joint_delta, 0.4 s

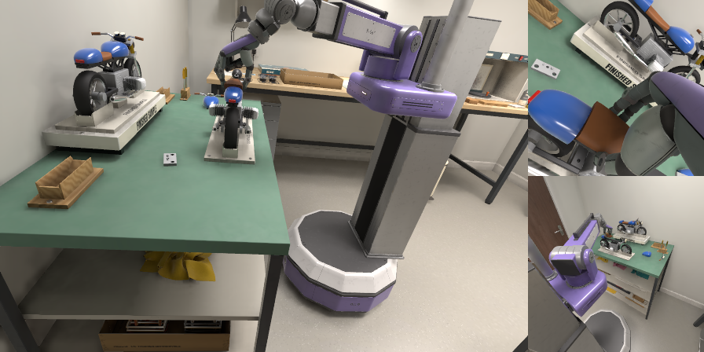R joints -31 95 56 -21 -65 37, 621 283 1048, -1 0 -100, 100 -4 -1, 43, tips 14 15 122, 24 74 123, 7 73 123, -8 29 64, -17 31 56. Torso joints 703. Base. Camera 596 1099 1201, -10 -87 -48, -99 6 11

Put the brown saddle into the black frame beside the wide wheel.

R500488499499512505485t501517497i499491499m499492498r500500499l501500501 B500500500
